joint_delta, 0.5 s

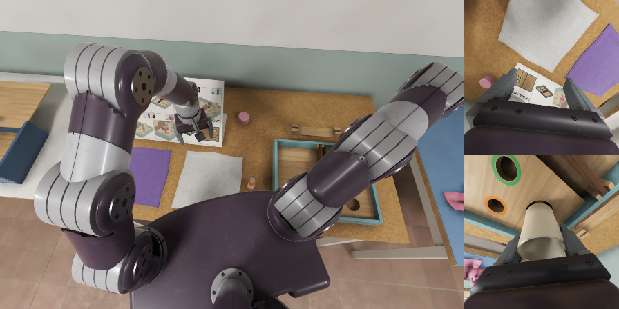R joints 66 48 23 96 -4 -3 3, 243 -593 99, 12 -26 -96, 91 43 0, 71. L joints -27 29 23 96 0 32 27, 414 8 217, 0 0 -100, 0 100 0, 94. Torso joints 817. Base. Camera 2 -19 872, 43 -11 -90, -25 -97 0

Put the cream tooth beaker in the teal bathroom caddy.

R500518507486512489488490
